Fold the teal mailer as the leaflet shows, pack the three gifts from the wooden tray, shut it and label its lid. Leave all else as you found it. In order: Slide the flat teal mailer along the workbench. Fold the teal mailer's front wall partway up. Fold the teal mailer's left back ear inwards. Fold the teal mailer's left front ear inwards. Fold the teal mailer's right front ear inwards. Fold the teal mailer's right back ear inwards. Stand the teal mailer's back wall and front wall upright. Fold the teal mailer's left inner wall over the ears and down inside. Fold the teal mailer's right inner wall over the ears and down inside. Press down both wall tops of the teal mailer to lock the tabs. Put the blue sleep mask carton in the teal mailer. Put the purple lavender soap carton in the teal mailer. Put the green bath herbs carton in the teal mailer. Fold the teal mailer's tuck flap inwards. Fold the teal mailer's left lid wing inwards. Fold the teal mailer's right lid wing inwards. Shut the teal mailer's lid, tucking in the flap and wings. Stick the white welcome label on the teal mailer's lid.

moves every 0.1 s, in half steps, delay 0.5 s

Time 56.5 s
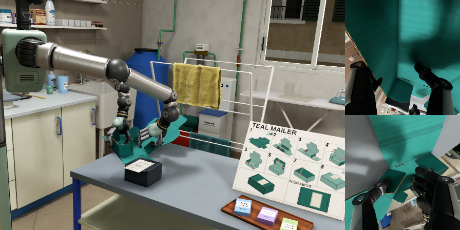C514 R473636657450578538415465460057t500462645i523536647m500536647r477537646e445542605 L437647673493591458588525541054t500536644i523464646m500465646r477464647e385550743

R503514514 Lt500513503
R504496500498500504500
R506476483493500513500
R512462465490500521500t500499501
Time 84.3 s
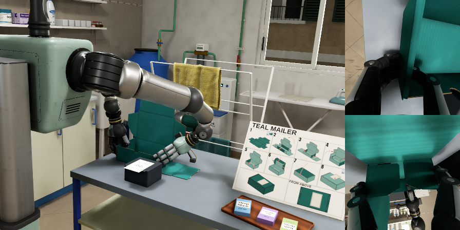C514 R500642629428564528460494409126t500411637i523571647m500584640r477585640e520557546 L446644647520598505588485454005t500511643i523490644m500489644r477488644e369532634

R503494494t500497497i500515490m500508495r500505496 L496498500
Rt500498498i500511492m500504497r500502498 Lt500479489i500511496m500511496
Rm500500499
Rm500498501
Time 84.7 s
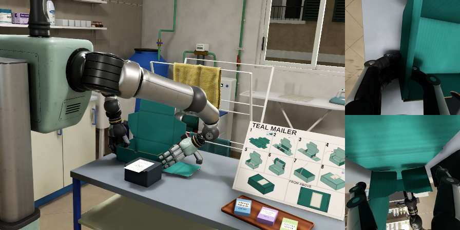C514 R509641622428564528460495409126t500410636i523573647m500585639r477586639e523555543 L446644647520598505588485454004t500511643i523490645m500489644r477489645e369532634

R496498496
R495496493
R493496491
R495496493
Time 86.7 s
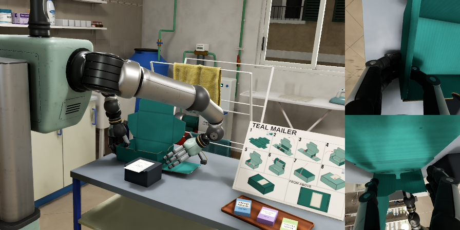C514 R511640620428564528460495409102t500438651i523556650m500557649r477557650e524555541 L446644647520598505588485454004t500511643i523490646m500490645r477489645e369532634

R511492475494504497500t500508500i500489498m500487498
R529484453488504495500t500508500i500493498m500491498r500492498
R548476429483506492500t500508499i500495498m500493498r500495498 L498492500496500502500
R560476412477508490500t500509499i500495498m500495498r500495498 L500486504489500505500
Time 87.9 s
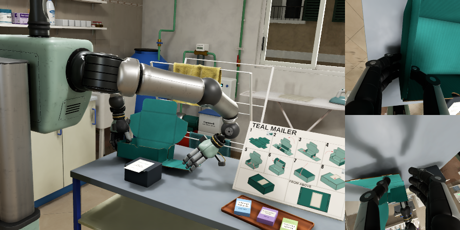C514 R531639592437577511453474415039t500465650i523522647m500521647r477521647e532546532 L447640649512599490589485457004t500511643i523490646m500490645r477489645e377531632

hold
hold
R494498499 L496498500
L494496497
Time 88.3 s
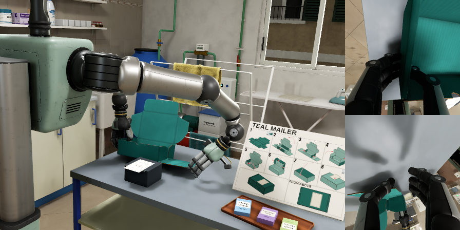C514 R534640588438578507454471416028t500475646i523521647m500521647r477521647e531545534 L447639649510599487589485457004t500511643i523490646m500490645r477489645e378530631

R494496499 L494496497
hold
hold
hold
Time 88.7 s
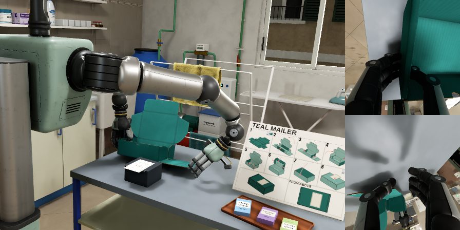C514 R534640588438578507454471416027t500477645i523521647m500521647r477521647e531545534 L447639650510599487589485457004t500511643i523490646m500490645r477489645e378530631

R494510501500498500500t500499500i500501500m500502500r500502500
R491524507
R489534513500496500500
R486534517500496500500t500499500
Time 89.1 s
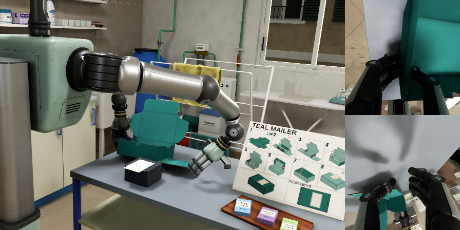C514 R534640589438578507454471416027t500477645i523521647m500521647r477521647e531545534 L447639649510599487589485457004t500511643i523490646m500490645r477489645e378530631

R474522517
R466504515500500498500 L496498498
R462484514507500495500 L496502496504500496500
R466470519517498492500 L497506492510500497500
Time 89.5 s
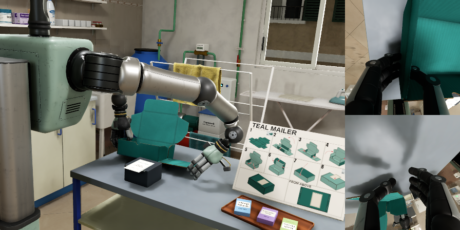C514 R533645590438578506456471415029t500476645i523522647m500523647r477523647e527548540 L447639649510599487589485457004t500511643i523490646m500490645r477489645e378530631

R478464516531486489500 L495512487516500498500
R482470514544474485500 L497516486520500498500
R485474512548470483500 L499518488520500500500
R485476512550468483500 L501518488520502502500
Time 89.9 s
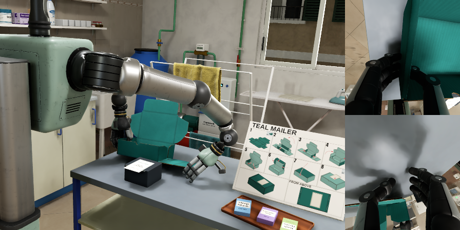C514 R527647595439579506457473414030t500475645i523522647m500523647r477523647e527550539 L447639649511599489589485457004t500511643i523490646m500490645r477489645e377530632

R484478514548464483500 L501516490516502504500
R480476516546462483500 L501512492512502503500i500512495m500512495
R474472521542458482500 L501508494508502503500
R469472523538456484500 L498506496504500504500
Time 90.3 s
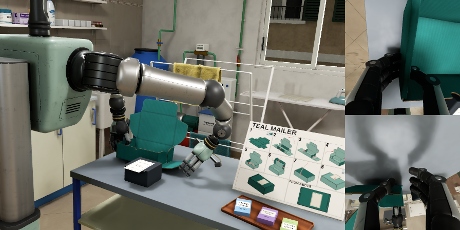C514 R524641598446582520469503405030t500476645i523522647m500523647r477523647e536546521 L446643648511599502589492455004t500511643i523490646m500489645r477489645e376530632

R467474525538454484500 L500506496501500506500t500481490
R467476525538456484500 L500506496501500506500
R465480526536456482500 L501506494501502506500
R463484528536454480500 L501506494503502508500
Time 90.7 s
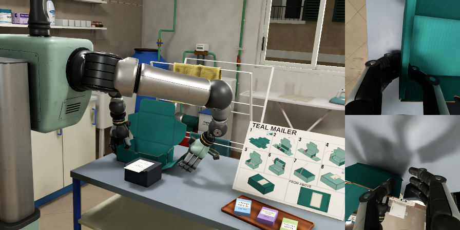C514 R521636602449579533500538408030t500476645i523522647m500523647r477523647e539544512 L447645647508599512589498454004t500510643i523489646m500489645r477489645e379531631

R461486530536454480500 L501506494503500508500
R463492528534456481500 L501506494501500506500
R469494525530464483500t500499500 L501508494502500504500
R476494518521476488500 L501508494502502504500
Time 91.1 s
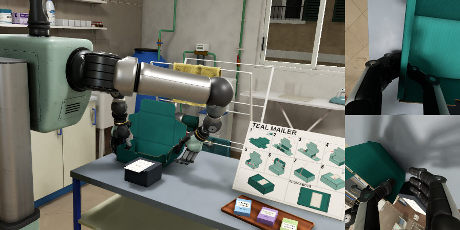C514 R514631608447576537535560428030t500476645i523522647m500523647r477523647e539542512 L447645647504599514589503454004t500510643i523490646m500489645r477489645e383531630

R487496509511488493500
Lt500482491i500513494m500513494r500511495
Rt500498500
hold
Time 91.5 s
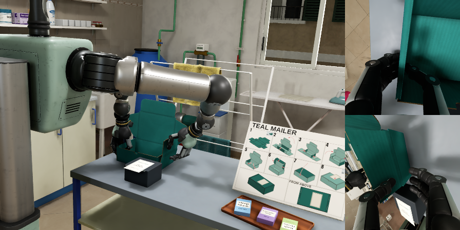C514 R507629615446574539562567460030t500476645i523522647m500523647r477523647e538541516 L447645647499599517589509455003t500510642i523489646m500489645r477488646e387531628

hold
hold
hold
R500498500
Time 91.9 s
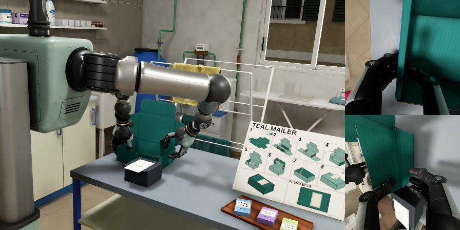C514 R506629616446574540566567467030t500476645i523522647m500523647r477523647e538541517 L447645647498598518588510454003t500510642i523489646m500489645r477488645e388531627

Rt500498501
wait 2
R492504503502500504500
R485510505503500508500
R481516508505500511500 Lt500483492i500514494m500514493r500512495
R477518510505500513500
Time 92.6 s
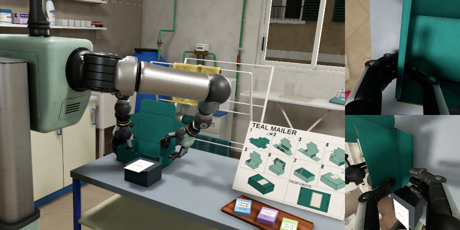C514 R506629616446574540566567466031t500475645i523522647m500523647r477523647e538541517 L447645647498598518588510454003t500510642i523489646m500489645r477488645e388531627

R477524510503498512500
R479528508501498508500
R479528508495498493500 L500506496498500500500
R481528508486500476500t500502500
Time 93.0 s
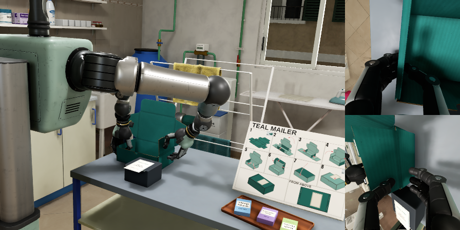C514 R504631617442570541563571468031t500475645i523522647m500523647r477523647e537544518 L447645647498598518588510454003t500510642i523489646m500489645r477488645e388531627

R481526506482502462500t500504500
R483524504481502454500
R484528502479504452500t500504500
R484538502477504451500
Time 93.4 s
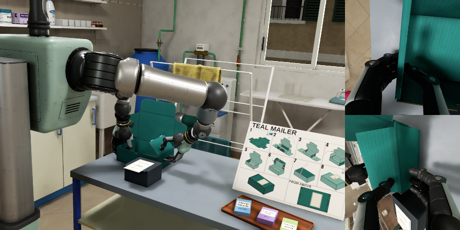C514 R500636619438567541560574469034t500472646i523522647m500523647r477523647e535548522 L447645647497598517588510454003t500510642i523489646m500489645r477488645e388531627

R484544502475502449500
R486548501473502447500
R492526503477502449500t500501502
R494514501479500454500t500501502
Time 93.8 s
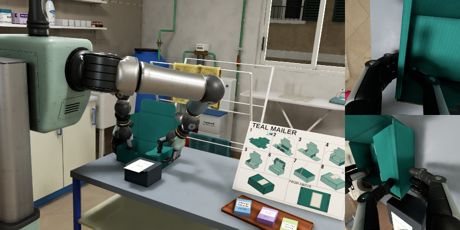C514 R498637620461586533577551460031t500475644i523522647m500523647r477523647e534541529 L447645647498598518588510454004t500510643i523489646m500489645r477488645e389531627

R494508499482500460500
R496506500487500470500
R502504498492500483500
hold
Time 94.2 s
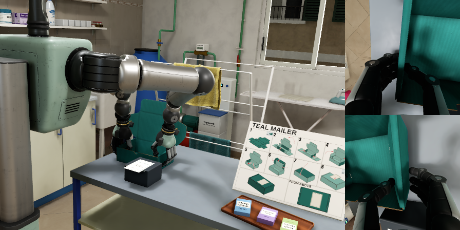C514 R495643622493598519588515454030t500475645i523522647m500523647r477523647e524538546 L447645647498599517588510454003t500510643i523489646m500489645r477488645e388531627

R504500496
Rt500499500
Rt500503499i500497499m500497499r500497499
R507502495498500496500i500494499m500494499r500494499
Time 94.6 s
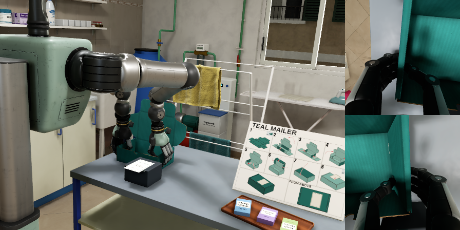C514 R494645622513599509588493454029t500476646i523522647m500523647r477523647e514537558 L447645647498598517588510454003t500510643i523489646m500489645r477488645e388531627

R511502491 Lt500484493
R511500491500500500500t500502499i500495500m500495500r500495500
R509498493504500504500i500496500m500496500r500496500
R509498493505500511500i500496500m500496500r500496500
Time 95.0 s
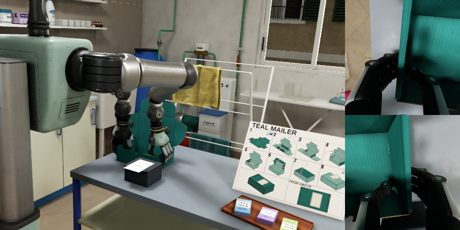C514 R494645622514599509588492454029t500476646i523522647m500523647r477523647e514537559 L447645647498598517588510454003t500510643i523489646m500489645r477488645e388531627

R509498493506500515500t500502499i500496500m500495500r500495500
R507498495508500517500t500502499i500496500m500495500r500496500
R507498495510500517500t500502499i500496500m500495500r500496500
R507498495508500515500t500502499i500495500m500495500r500495500
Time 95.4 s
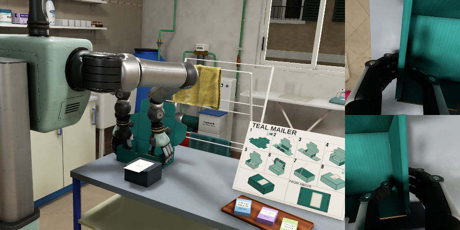C514 R496645621513599509588493454023t500476645i523516646m500517646r477517646e515537557 L447645647498598517588510454004t500510643i523489646m500489645r477488645e388531627

R507496495507502513500t500502499i500495500m500495500
R504496496507502511500t500502499i500501500m500499500r500495500
R502496498505500509500t500502499i500502500m500501500r500495500
Rt500507498i500497499m500497499r500498499
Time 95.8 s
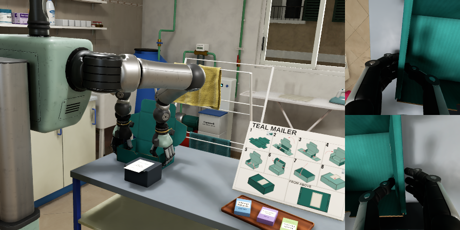C514 R497645620502599515589506454020t500474646i523512646m500512647r477512646e522538550 L447645647498599517588510454004t500510643i523489646m500489645r477488645e388531627

R500496500502500502500t500518494i500491497m500492497r500494497
R500498500t500528488i500486494m500487494r500489494
Rt500529487i500487494m500487494r500488494
Rt500527488m500487494r500487494
